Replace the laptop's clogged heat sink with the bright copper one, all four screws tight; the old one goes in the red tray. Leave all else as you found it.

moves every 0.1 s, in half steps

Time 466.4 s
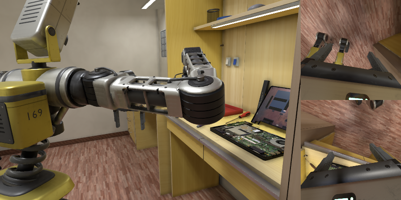C513 R537555415500600500422500562110e526521346 L476573451500600500593500463110e412533482

B541499476
B547499472
R500500500 B553499469
B558498467
L502500498 B561498465
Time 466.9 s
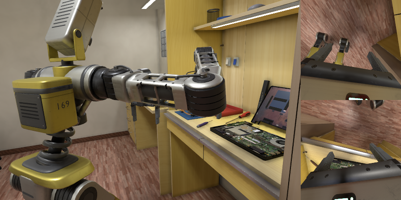C513 R548555425500600500428500570110e531521358 L492573467500600500589500454110e433533506

B564497462
B567497460
B569497460
B570498460
B570498459
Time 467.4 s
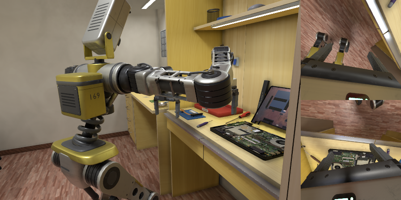C513 R568555437500600500440500580110e541521373 L518573487500600500581500441110e466533534

B569497459
B567497461
B565498462
B562498464
B558498466
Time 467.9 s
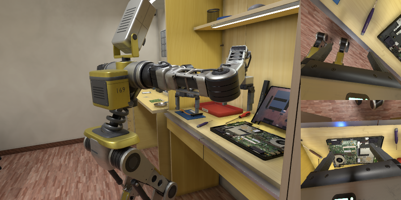C513 R590555447500600500454500589110e552521387 L549573504500600500570500429110e502533557

L500500500 B553498469
B547499472
B541499476
B535500480
B528500484
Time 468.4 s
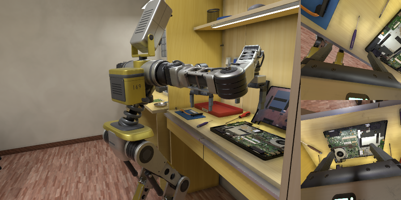C513 R604555450500600500462500593110e561521395 L569574511500600500563500422110e529533570

B521500488
B514500492
hold
hold
R498500500
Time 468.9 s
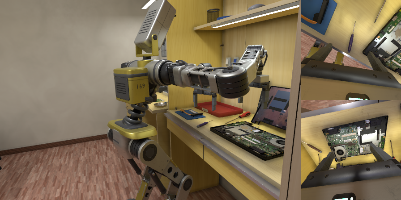C513 R606555451500600500464500593110e563521397 L572573512500600500561500421110e536533573

hold
hold
hold
R500500500500500500460 L500512500500500500477e499496506
R500500500500500500460 L500528500500498500460e501490506
R500500500500500500460 L500540500500498500460e499500504
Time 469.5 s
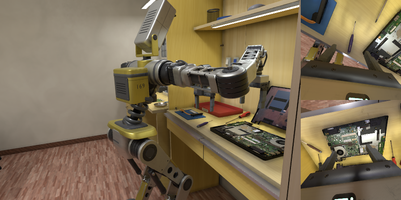C513 R606555451500600500464500593074e563521397 L573576512500600500562500421072e536532574

R500500500500500500460 L498544500500498500462
R500500500500500500463 L498536500500498500500
L500524500
L502512500
hold
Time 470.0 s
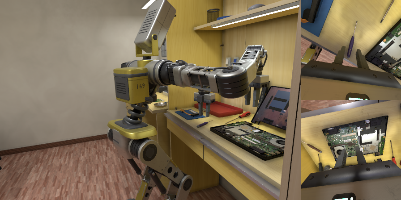C513 R606555451500600500464500593028e563521397 L573585512500600500563500422034e535535574

hold
hold
L500514500
L502530500500498500500
L504540501
L502544500
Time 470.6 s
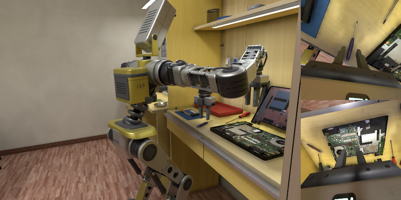C513 R606555451500600500464500593028e563521397 L573590512500600500564500423034e534538573

L500538500
L502526500
L500512500
hold
L500500500
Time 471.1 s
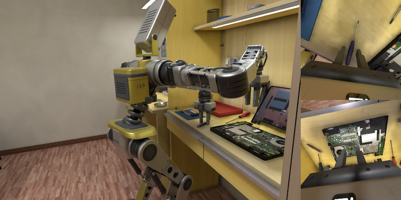C513 R606555451500600500464500593028e563521397 L573596512500600500564500423034e534541573

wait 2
L500502500
L500504500
L500506500
L500506500
L500506500
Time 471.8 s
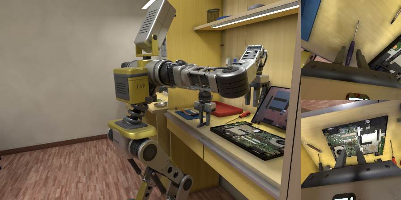C513 R606555451500600500464500593028e563521397 L573597512500600500564500423034e534541573

L500506500
L500506500
L500508500
L500500500
hold
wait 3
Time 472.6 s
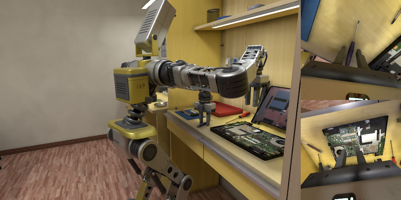C513 R606555451500600500464500593028e563521397 L573598512500600500564500423034e533541573

hold
L500498500
L500498500500500500466
L500498500
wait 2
L500496500
